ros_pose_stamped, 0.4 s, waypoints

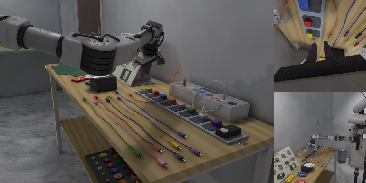R 793 265 124, -2 49 -87, -83 -50 -26, 22. Base. Camera 536 -773 368, 20 93 -30, 98 -21 0
pose: {position: {x: 0.7928, y: 0.2655, z: 0.1236}, orientation: {x: -0.855, y: 0.452, z: 0.128, w: 0.219}}
gripper: {position: 0.0217}
base: {forward: 0.0000, left: 0.0000, turn_left: 0.000}

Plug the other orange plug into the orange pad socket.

pose: {position: {x: 0.7480, y: 0.2726, z: 0.0721}, orientation: {x: -0.719, y: 0.585, z: 0.282, w: 0.247}}
base: {forward: 0.0002, left: 0.0000, turn_left: 0.000}
